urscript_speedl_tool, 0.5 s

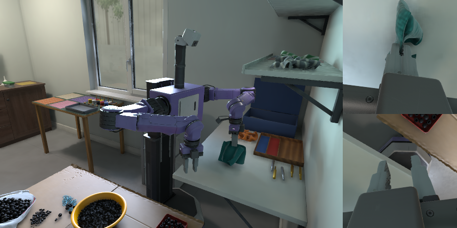R 95 540 801, 0 100 0, -96 0 -27, 33. L 355 519 1018, 9 100 0, -43 4 -90, 4. Base. Camera 651, 1 33 94, 100 -2 0

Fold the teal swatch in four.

speedl(in_tool([0.000, 0.000, 0.000, 0.00, 0.00, 0.00]), a=5) # right
rq_move(166) # right
speedl(in_tool([0.070, -0.158, -0.050, 0.06, 0.02, 0.10]), a=5) # left
rq_move(251) # left
set_base([0.000, 0.000, 0.000])
